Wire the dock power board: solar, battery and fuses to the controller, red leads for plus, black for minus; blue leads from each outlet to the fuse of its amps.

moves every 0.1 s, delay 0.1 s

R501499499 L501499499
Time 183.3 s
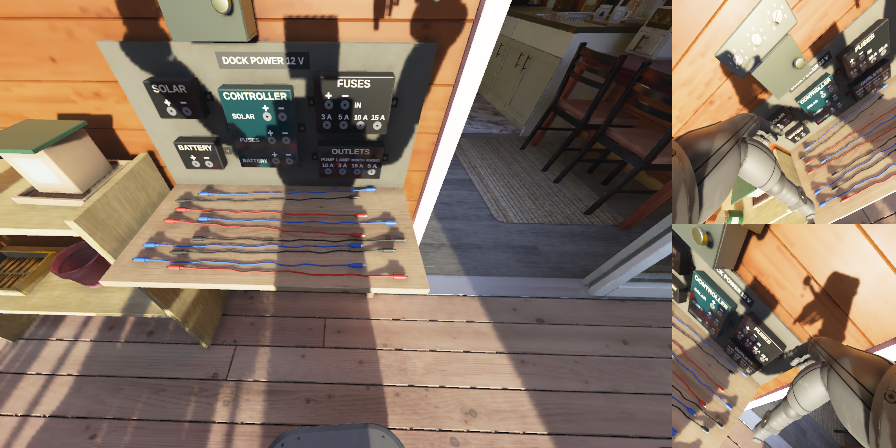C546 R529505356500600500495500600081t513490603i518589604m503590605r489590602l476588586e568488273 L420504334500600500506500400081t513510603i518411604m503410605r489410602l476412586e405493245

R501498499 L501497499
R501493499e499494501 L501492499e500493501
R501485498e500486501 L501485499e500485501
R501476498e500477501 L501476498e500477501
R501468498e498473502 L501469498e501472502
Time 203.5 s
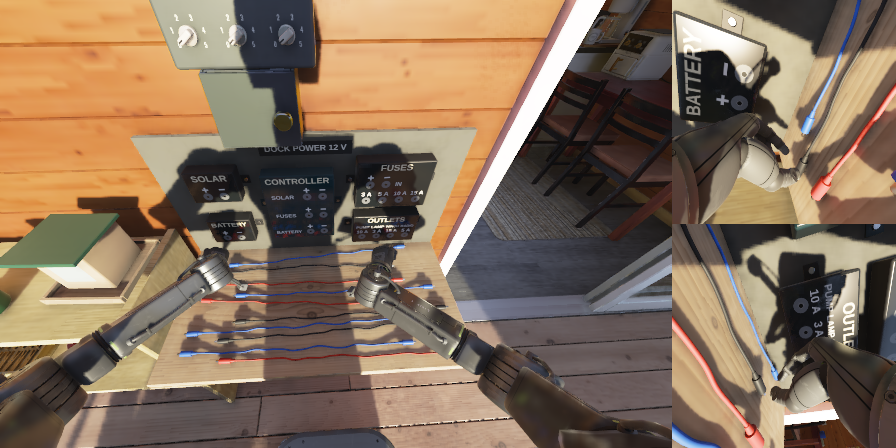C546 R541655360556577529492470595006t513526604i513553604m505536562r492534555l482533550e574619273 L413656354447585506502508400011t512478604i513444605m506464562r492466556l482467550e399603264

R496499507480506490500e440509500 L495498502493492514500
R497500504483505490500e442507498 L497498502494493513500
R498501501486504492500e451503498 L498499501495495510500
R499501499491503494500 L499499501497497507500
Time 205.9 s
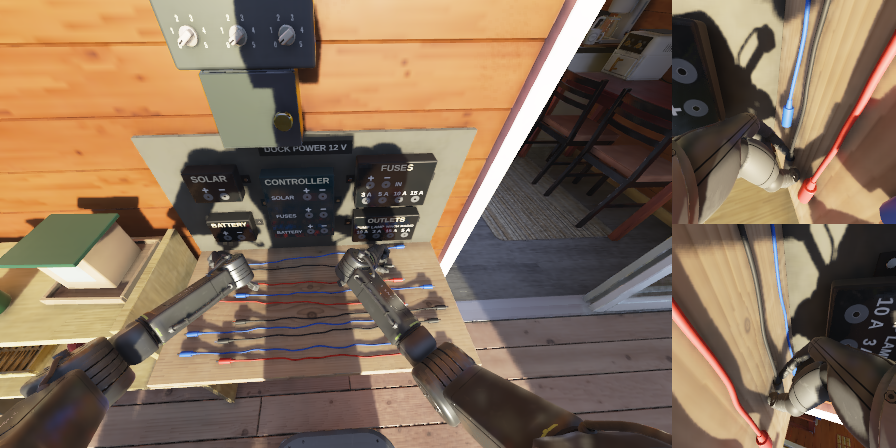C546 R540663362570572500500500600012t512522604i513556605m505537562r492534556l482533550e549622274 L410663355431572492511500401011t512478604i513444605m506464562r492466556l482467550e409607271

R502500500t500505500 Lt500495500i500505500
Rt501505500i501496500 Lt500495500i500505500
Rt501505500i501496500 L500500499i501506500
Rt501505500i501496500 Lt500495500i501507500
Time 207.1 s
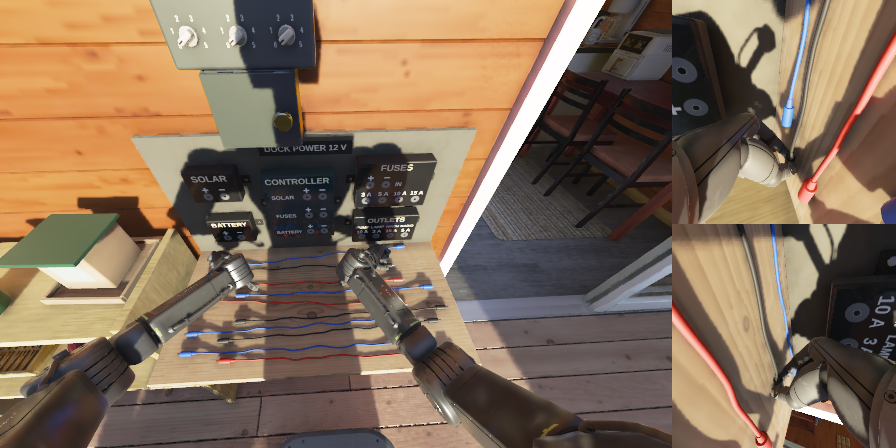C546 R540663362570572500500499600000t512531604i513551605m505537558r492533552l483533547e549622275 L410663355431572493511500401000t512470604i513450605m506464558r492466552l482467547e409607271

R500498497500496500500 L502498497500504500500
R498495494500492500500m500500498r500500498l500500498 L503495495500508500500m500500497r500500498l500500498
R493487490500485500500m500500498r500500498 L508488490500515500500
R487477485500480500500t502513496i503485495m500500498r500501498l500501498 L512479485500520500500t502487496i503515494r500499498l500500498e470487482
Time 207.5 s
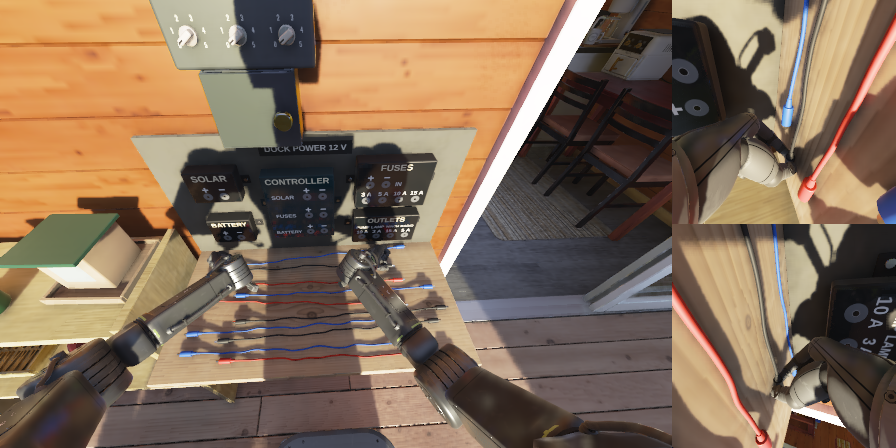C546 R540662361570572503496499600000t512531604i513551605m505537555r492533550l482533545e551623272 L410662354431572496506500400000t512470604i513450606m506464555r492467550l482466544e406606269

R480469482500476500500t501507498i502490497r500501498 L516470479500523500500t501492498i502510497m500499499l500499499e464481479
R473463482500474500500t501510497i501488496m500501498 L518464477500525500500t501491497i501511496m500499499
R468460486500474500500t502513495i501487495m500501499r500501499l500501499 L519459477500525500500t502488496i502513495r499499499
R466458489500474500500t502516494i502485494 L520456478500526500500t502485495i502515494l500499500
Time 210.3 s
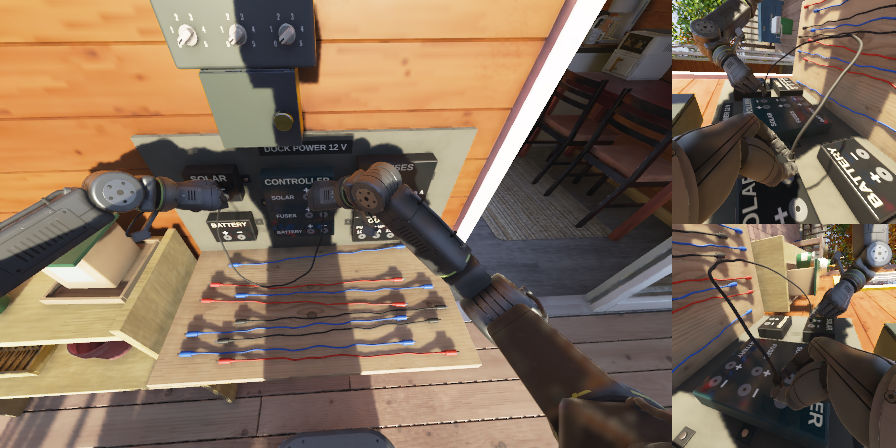C546 R494601364496572569400500494002t513530604i514550605m505538553r491536547l481535543e571601296 L433599360497572569400500495002t513470604i513450606m506463553r492464547l482465542e381570263

hold
hold
hold
L502499498
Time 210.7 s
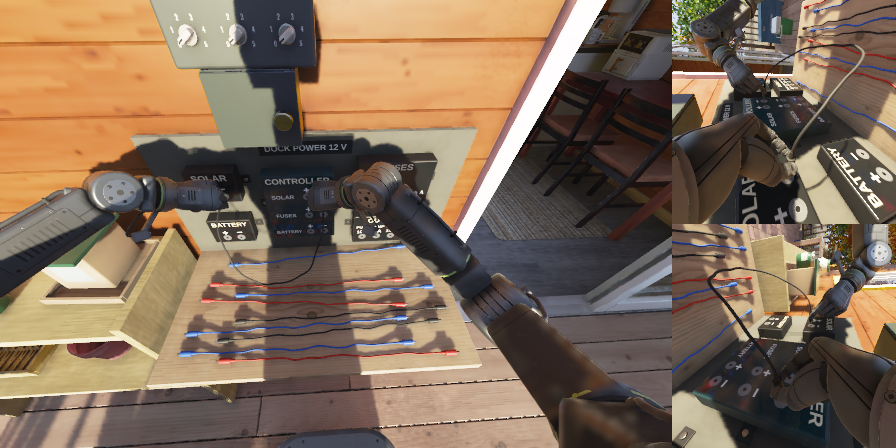C546 R494602364496572569400500494002t513530604i513550605m505538553r491536547l481535543e571601296 L433599360497572569400500495002t513470604i514450606m506463553r492464547l482465542e380570263

hold
hold
hold
hold
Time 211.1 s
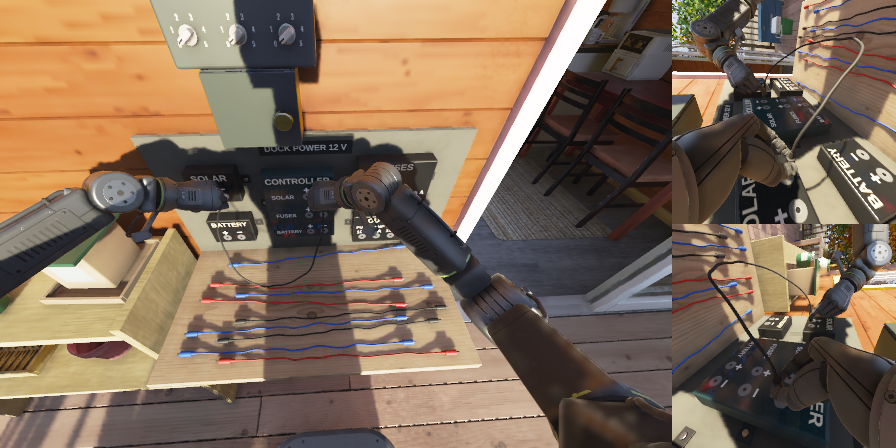C546 R494602364496572569400500494002t513530604i513550605m505538553r491536547l481535543e571601296 L433599360497572569400500495002t513470604i514450606m506463553r492464547l482465542e380570263

hold
R501500502 L500498502
R501500505 L499498504
R500500505
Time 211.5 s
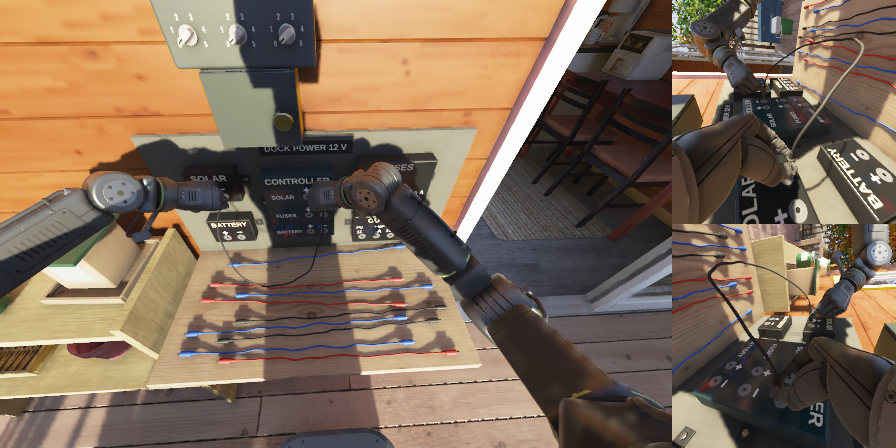C546 R494602364496572569400500494002t513530604i513550605m505538553r491536547l481535543e571601296 L433599360497572569400500495002t513470604i514450606m506463553r492464547l482465542e380570263

R500499504 L500499502
R500499503 L501499502
R501499503 L501499502
R501499503 L501499504
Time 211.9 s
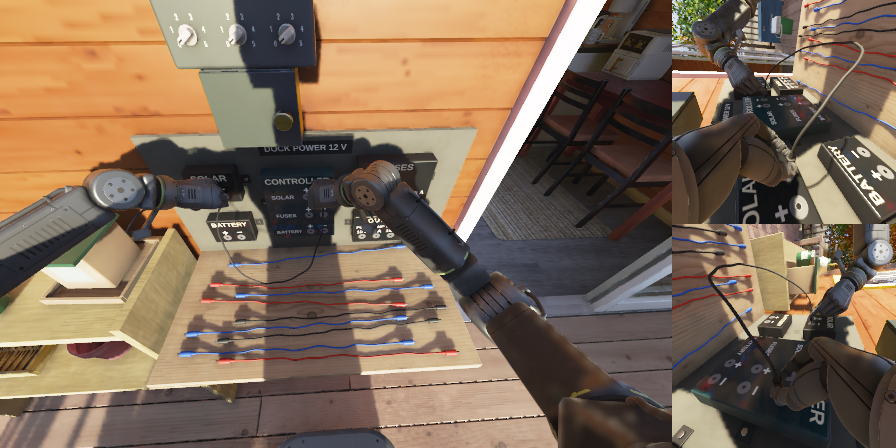C546 R494602365496572569400500494002t513530604i513550605m505538553r491536547l481535543e570600296 L432599361497572569400500495002t513470604i514450606m506463553r492464547l482465542e381570264

R501499504 L501499504e503498507
L501499503
hold
Rt500512496i501489496 Lt501489496i501513495
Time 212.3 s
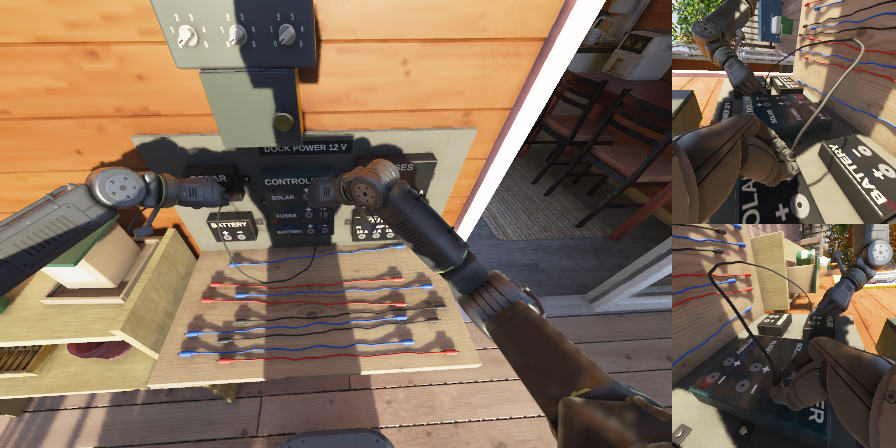C546 R493602367496572569400500494002t514530604i513550605m505538553r491536547l481535543e569600297 L432599363497572569400501495002t513470604i514450606m506463553r492464547l482465542e381569266

Rt500514495i502487495 Lt502487495i502515494
Rt500516494i502485494 Lt502485494i503516493
Rt501518493i503484493 Lt502482493i503517493
R501500501t501522491i504479491 Lt502477490i504522490l500500501
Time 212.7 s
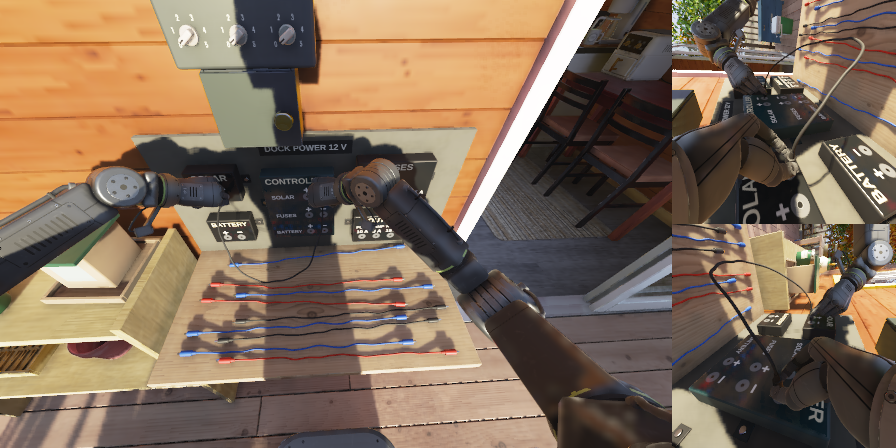C546 R493602367496572569400500494002t513530604i513550605m505538553r491536547l481535543e569600297 L432599363497572569400500495001t514471604i514451605m506463553r492464547l482465542e381569266

R502500503500497500500t502527487i505475487 L500500503500503501500t503473487i505526486
R503500505500493500500t502528487i505474487 L499500505500506501500t503472487i506527486
R503500508500490500500i505474486 L498500508500509501500
R503501510500488501500 L498500510500511500500t502473487
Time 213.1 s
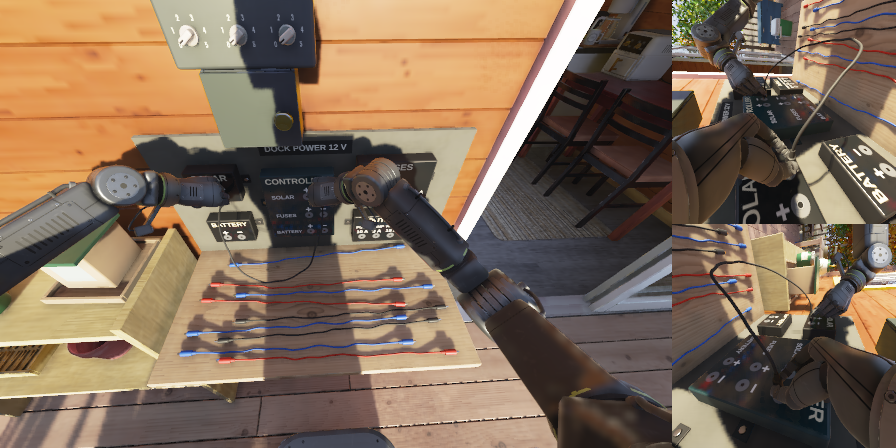C546 R493602367495572569400500492000t514531604i514550605m505538553r491536547l481535543e570599298 L432599364498572569400500497000t515470604i513451605m506463553r492464547l481465543e382570267

R503501512500488500500 L498501512500512500500
R502502512500488500500 L497501512500511500500
R502502511 L498502510501508500500t499474487i506528485
L498502509
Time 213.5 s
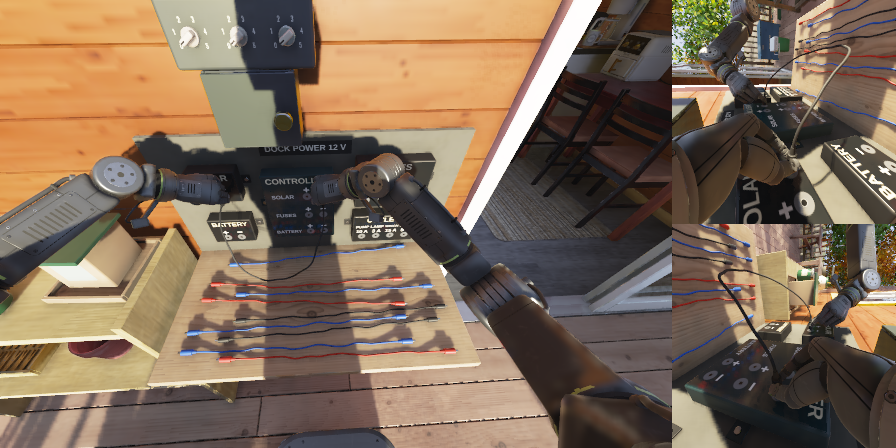C545 R494601370486572568402500480000t516531604i514550605m505538553r491536547l481535543e570597300 L432598366506572569400500509000t518468604i513450605m506463553r492464547l481465543e384571271

Rt497526487 Lt496476488
R501502508500499500500
Lt494476488
hold
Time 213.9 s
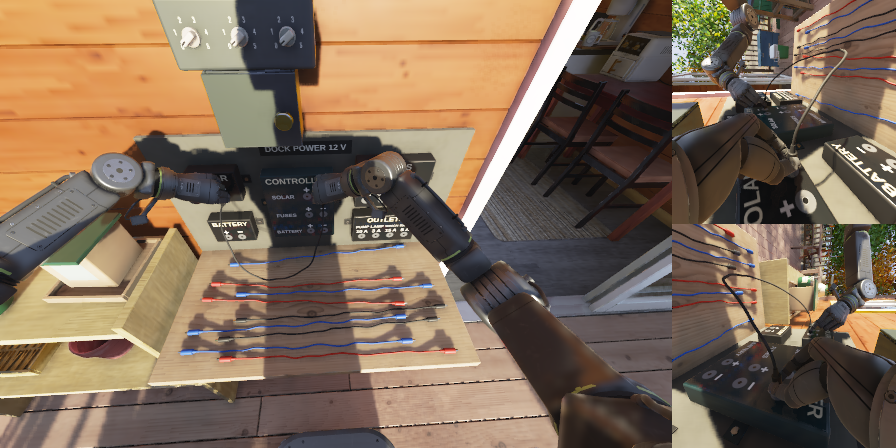C545 R494601371483572567403500475000t518532604i514551605m505538553r491536547l481535543e570597301 L432598367509572569401500513000t519468603i513450605m506463553r492464547l481465543e385572273

Rt495525487i505472485
R501503507t495519491i503478490 L499502507t495482492i504523489
R501502502t498507498i501492498 L500501502t498494498i502508498
R501502497t500499500i500501500 L501501497t500501500i499500500
